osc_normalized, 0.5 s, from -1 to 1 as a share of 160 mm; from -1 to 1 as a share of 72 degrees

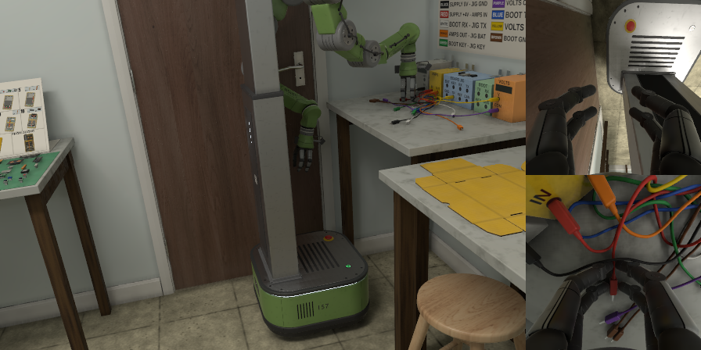R 512 83 866, 1 0 -100, -51 -86 0, 1, tips 18 -7 148, 18 10 148, -18 14 147, -18 -15 147. L 55 192 600, -25 0 -97, 0 -100 0, 50, tips 18 33 146, 18 -33 146, -18 -33 146, -18 33 146. Base. Camera -407 -1714 1305, 14 93 -35, 98 -19 -10

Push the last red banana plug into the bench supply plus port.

[0.003, 0.001, 0.012, 0.000, -0.001, -0.007, 1.00, -0.001, 0.173, -0.127, 0.000, -0.236, -0.190, 0.000, -0.259, -0.172, 0.000, 0.259, -0.171, -0.002, 0.000, 0.000, 0.000, 0.000, 0.000, 0.20, 0.000, 0.000, 0.000, 0.000, 0.000, 0.000, 0.000, 0.000, 0.000, 0.000, 0.000, 0.000, 0.000, 0.000, 0.000]
